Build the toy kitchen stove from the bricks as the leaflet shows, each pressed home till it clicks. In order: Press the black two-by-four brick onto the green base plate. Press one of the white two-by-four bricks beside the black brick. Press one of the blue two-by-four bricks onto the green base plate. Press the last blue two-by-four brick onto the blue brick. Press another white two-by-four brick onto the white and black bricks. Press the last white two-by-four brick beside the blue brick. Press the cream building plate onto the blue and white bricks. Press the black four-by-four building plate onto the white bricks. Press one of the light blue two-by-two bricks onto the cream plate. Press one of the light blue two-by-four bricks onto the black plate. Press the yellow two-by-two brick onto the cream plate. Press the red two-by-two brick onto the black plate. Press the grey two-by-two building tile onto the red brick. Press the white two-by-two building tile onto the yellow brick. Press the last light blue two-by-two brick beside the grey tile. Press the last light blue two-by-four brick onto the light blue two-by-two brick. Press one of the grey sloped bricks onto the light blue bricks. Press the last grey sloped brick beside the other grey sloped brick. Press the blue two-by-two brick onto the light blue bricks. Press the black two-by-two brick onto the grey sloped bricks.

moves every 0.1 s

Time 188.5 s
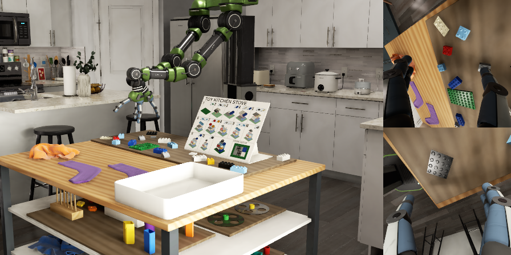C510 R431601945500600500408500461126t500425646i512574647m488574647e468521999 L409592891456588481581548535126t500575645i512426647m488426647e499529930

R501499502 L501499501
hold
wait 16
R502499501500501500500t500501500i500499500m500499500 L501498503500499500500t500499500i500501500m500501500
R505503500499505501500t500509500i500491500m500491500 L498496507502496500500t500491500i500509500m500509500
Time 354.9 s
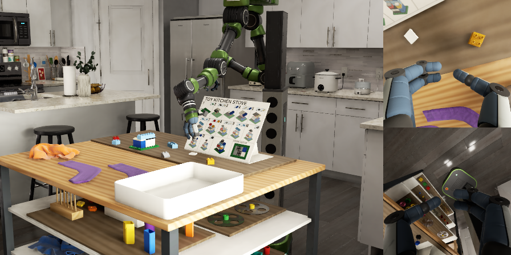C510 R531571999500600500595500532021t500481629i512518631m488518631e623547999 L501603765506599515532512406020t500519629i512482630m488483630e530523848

L553523475492515506500
L545519487488513506500
L532513497488509505500
L519506500491505503500
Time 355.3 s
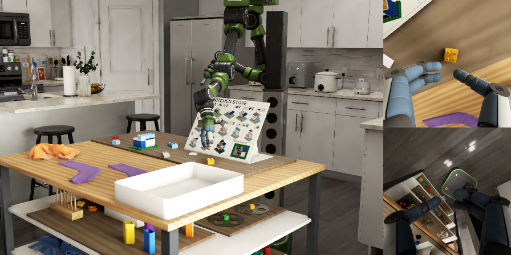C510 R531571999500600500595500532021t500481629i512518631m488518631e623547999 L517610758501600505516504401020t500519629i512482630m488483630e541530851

L509502501
L503501501
L500500501499500500500
L500500501
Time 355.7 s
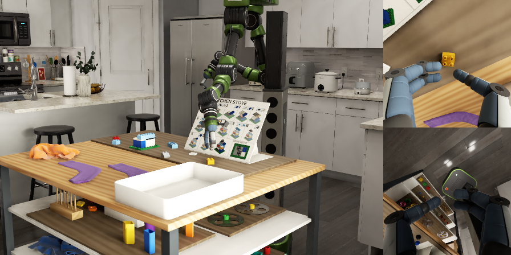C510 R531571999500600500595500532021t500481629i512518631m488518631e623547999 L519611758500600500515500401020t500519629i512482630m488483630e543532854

hold
L501500501
L501509502
L500519502
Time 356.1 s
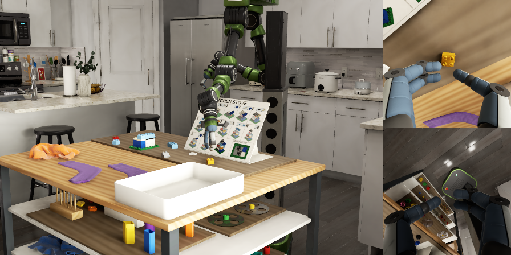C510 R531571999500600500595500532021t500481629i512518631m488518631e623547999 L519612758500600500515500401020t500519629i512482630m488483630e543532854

L500525502
L500523501
L501518501
L501513501
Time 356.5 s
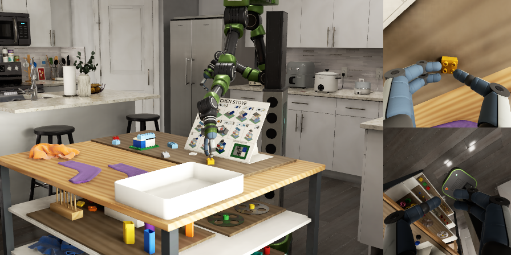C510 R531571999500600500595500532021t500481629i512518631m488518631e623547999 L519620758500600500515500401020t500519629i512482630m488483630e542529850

L501507501
hold
hold
hold
Lt500496500i500504500m500504500
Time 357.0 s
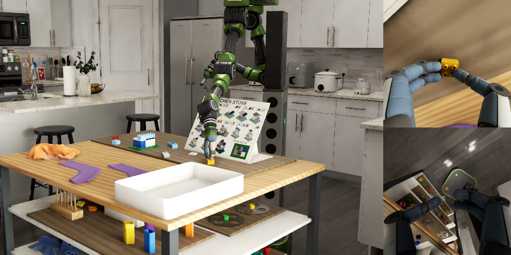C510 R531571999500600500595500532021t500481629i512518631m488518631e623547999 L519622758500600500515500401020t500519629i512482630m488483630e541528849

Lt500495500m500505500
Li500504500m500505500
Li500504500m500502500
Lt500497498i500502499m500503498
Lt500494496i500504498m500505497
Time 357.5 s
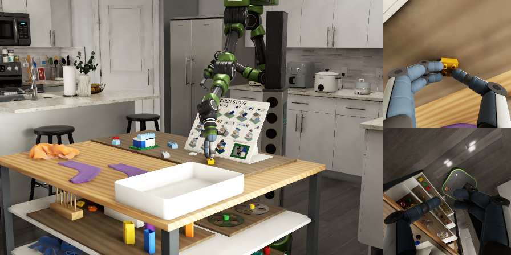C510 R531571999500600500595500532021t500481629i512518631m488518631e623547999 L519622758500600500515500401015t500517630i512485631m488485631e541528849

Lt500491494i500506496m500507496
Li500506497
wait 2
L501496501
L501493501
L501489501
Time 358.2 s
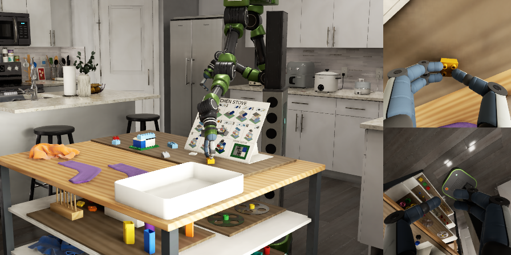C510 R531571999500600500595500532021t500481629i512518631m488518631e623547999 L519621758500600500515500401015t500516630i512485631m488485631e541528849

L501486501
L501480501
L500472501
L498462499502499500500
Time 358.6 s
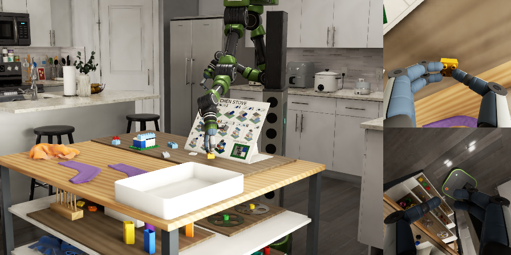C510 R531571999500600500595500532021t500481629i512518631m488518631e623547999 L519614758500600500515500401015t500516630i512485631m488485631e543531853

L495453497504497499500
L487446491509492496500
L478443489512488493500
L469443492512483493500
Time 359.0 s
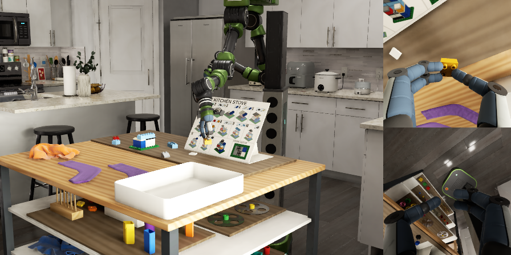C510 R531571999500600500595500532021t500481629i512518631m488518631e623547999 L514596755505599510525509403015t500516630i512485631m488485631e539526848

L465447502508481494500
L467457517501483497500
L473466530493486501500
L476473540489488503500
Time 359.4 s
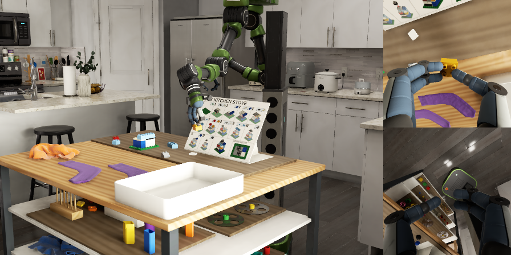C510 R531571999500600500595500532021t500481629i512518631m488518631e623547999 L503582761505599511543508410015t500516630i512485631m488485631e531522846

L473474545490486503500
L467473546493484502500
L463474547496481501500
L463476545498481500500
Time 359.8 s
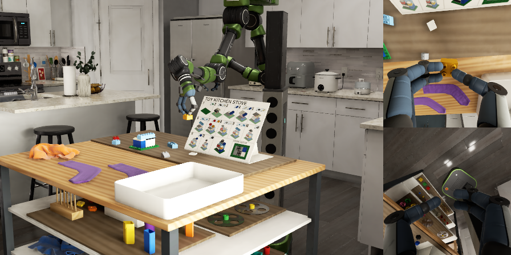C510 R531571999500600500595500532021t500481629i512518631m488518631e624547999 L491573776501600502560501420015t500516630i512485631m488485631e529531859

L468480542498484500500
L476483535498488501500
L485488525499492501500
L492492515499495501500
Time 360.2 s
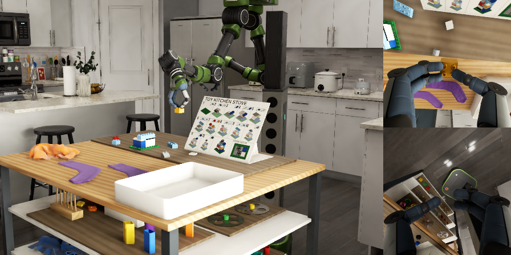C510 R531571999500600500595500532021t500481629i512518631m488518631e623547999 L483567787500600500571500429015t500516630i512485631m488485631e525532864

hold
hold
L501499501501500500500
hold
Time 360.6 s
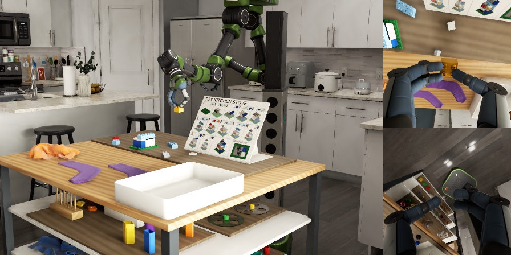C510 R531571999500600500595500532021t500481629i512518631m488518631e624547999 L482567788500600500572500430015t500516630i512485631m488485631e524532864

hold
B501499500
B507497500
L501499501 B516493501
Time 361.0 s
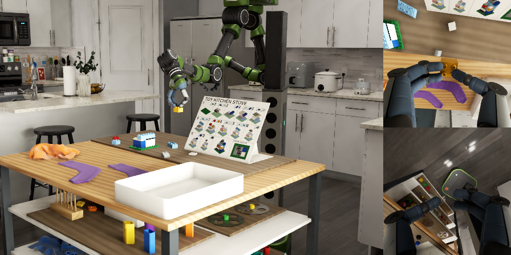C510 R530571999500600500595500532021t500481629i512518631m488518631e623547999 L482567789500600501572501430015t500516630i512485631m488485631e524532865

B527489501
B537484501
B545481501
B552478502
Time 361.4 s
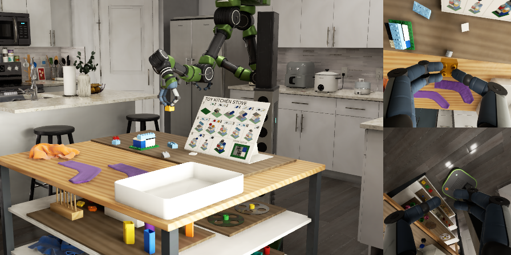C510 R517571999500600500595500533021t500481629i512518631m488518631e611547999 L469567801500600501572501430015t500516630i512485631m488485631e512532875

B556476502
B559475502
B560475502
B559475502
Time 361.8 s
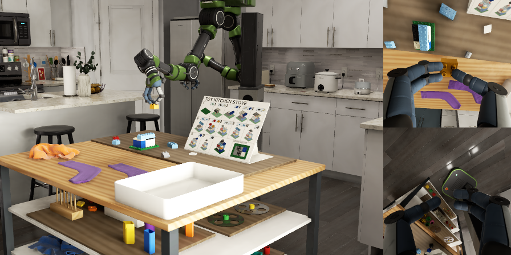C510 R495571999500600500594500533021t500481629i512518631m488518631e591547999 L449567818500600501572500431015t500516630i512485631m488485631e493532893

B556476502
B551478502
B546481502
B538484502
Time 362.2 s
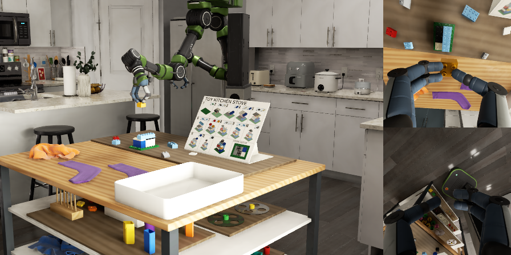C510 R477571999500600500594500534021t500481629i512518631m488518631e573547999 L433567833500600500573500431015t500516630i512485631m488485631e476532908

B529487501
B518492500
B508497500
hold
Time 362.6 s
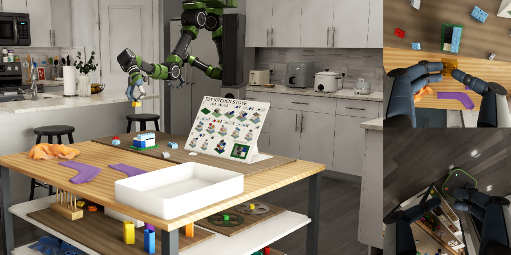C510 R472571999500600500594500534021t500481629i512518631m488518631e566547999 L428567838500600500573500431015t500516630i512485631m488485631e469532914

hold
hold
hold
hold
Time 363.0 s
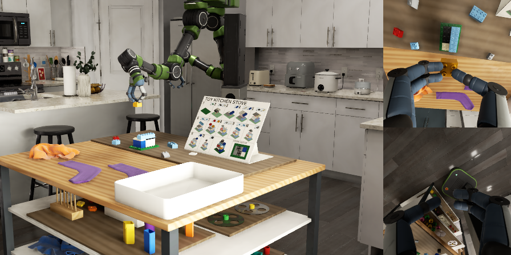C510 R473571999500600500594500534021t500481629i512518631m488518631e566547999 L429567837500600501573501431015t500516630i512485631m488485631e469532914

hold
hold
hold
hold
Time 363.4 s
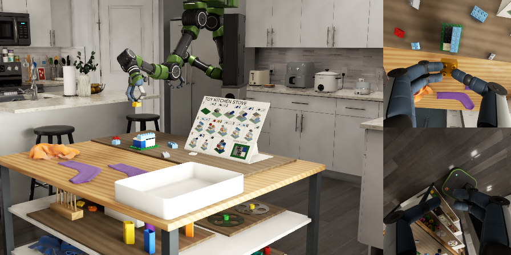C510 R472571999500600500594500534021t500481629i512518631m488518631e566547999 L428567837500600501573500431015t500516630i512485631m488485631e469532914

hold
hold
hold
R501501501 L501500501
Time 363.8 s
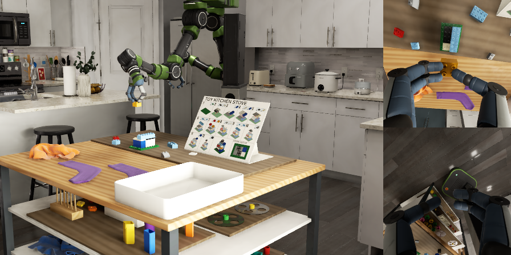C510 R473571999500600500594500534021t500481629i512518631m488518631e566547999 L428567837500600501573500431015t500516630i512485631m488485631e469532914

R501506501e500506500 L501505501e500506500
R502514500e500515500 L502514501e500514500
R502523500e501522500 L502523501e500523500
R502530500e502525500 L502529501e500526500
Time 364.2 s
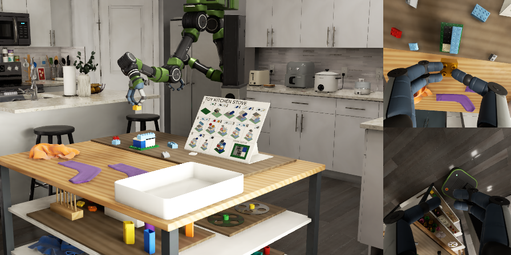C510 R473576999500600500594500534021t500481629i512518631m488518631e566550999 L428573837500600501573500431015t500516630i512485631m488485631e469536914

R501531501e502526500 L501530500e500527500
R501530501e501526500 L501529501e500527500
R501527501e500526500 L501526501e500526500
R502525501e500526500 L502524501e500526500
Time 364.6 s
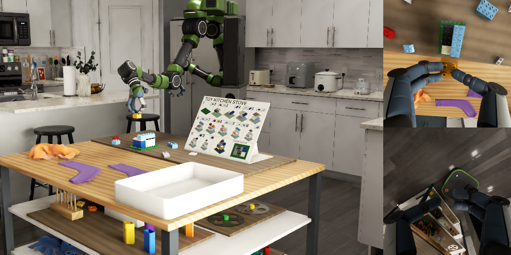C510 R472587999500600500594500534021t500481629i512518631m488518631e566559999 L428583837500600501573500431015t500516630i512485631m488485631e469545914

R502525501e500526500 L502524501e500526499
R502525501e500526500 L502524501e500526499
R501525501e500526500 L501524501e500526499
R501523501e499526501 L501522500e499525499
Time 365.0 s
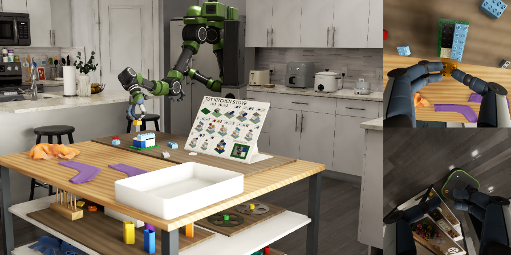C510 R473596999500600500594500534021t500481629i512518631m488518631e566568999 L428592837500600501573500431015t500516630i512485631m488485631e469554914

R501517501e497525501 L501516500e499523498
L501508501
R501503500 L501502501
hold
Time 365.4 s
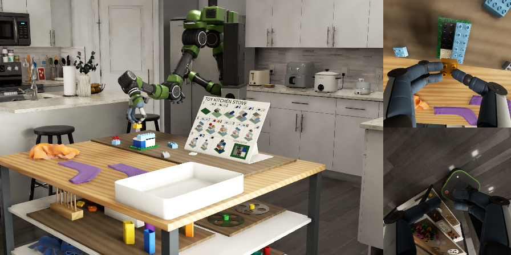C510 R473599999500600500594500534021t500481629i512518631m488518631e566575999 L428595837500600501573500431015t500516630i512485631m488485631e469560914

hold
hold
L501500501
R501500501 L500503503500501500500
L499508506
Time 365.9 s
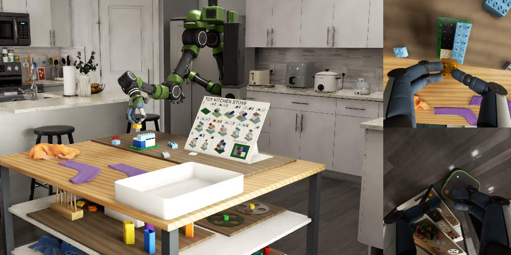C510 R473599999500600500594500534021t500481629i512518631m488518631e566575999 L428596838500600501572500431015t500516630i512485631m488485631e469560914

L498518508500502499500
L499525508500502499500
L500526505
L502521502t500492496i500507496
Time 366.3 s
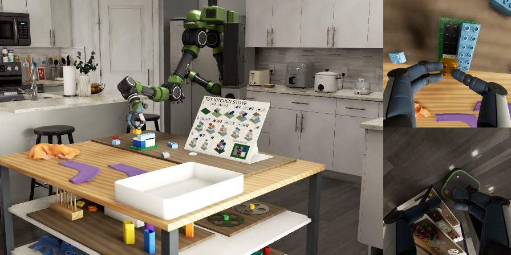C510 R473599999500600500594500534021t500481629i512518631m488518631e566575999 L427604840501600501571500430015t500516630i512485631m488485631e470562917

L502516500
L503512500
L502509500
L502506501
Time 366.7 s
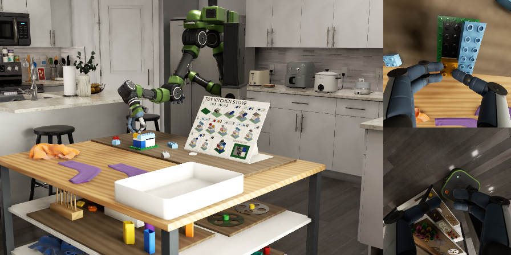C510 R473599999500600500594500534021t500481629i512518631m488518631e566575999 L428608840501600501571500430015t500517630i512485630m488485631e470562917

L501505501
L502506501
L502509502
L502511502
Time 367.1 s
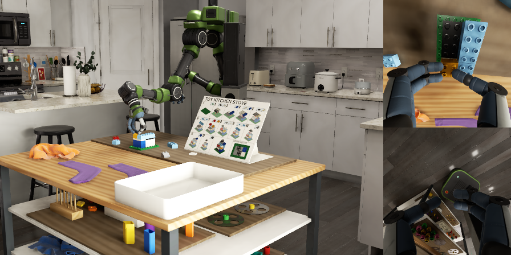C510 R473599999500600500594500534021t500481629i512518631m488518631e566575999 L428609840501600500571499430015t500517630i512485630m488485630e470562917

L502511502
L502510503
L503510503
Lt500491496i500506498
L503510502501500500500
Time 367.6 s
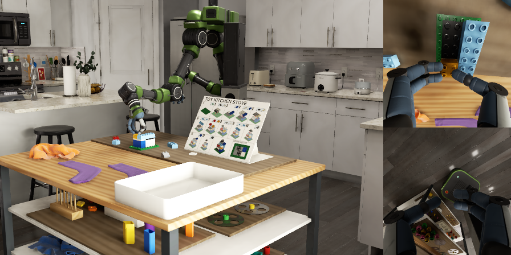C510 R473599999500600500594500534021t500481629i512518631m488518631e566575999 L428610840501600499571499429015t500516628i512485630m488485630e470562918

hold
hold
L502506502t500493497i500505498m500506498
L501502501t500498499i500502499m500502499
L501500501t500501500i500499500m500499500
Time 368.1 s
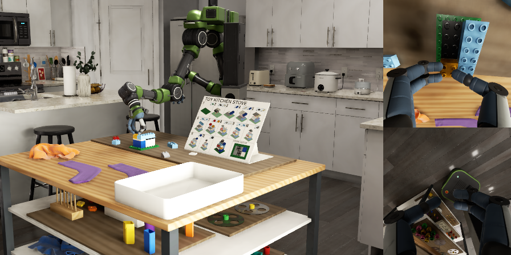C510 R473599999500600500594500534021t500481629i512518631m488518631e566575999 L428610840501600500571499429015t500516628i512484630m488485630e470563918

L501497501t500502500i500498500m500498500
L501494501
L501490501
L501483501i500499500m500499500
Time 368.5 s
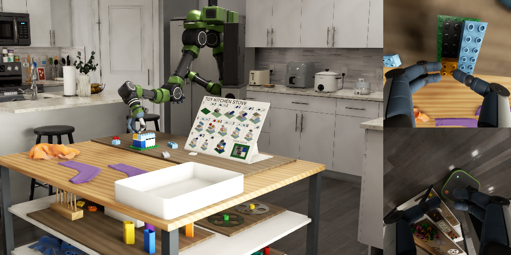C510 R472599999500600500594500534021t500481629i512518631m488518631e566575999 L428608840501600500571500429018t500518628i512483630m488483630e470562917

L500477502500501500500t500501501
L493477512500503500500
L484481524500506500500m500499501
L474492537500509500500
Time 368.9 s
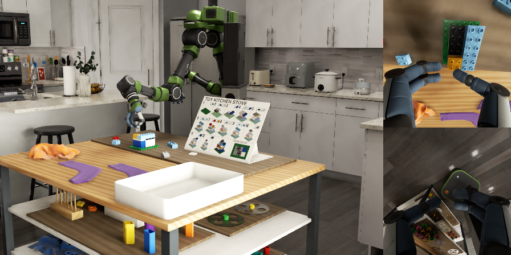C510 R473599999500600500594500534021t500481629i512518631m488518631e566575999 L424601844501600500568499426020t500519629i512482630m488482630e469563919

L467500544500512500500
L464508548500513500500
L464511548500513501500
L464513548500513501500
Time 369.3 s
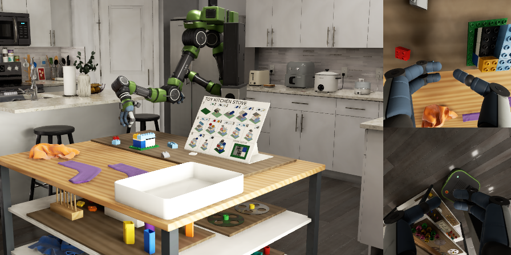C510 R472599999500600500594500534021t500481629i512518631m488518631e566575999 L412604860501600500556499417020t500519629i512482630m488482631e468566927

L464513548501513501500
L464513548501513501500
L465513547501513501500
L469512542500511501500
